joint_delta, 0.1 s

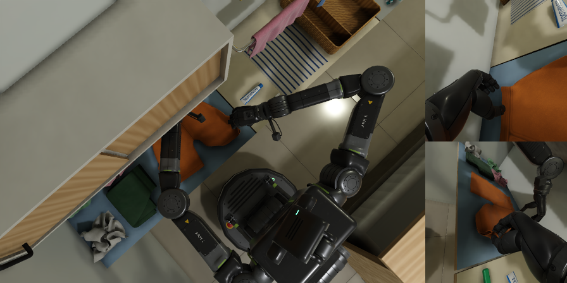R joints 118 67 -121 128 77 -30 13, 428 -167 52, 9 12 -99, 60 79 14, 0, tips 17 46 120, 21 60 126, 4 57 125, -12 53 122, -28 54 109. L joints 96 1 -91 47 92 -49 -21, 669 -90 50, 14 6 -99, -45 89 -1, 41, tips 15 -19 124, 22 -75 125, 4 -75 125, -12 -75 121, -27 -77 109. Torso joints 186. Base. Camera 361 56 1179, 8 -9 -99, -71 -70 0

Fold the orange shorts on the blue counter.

R500499500500499500501500t501518491i498482493m500493497r500500500l500500500 L485457526424531476395499t500500500i500500500m500500500r500500500l500500500 B500500500
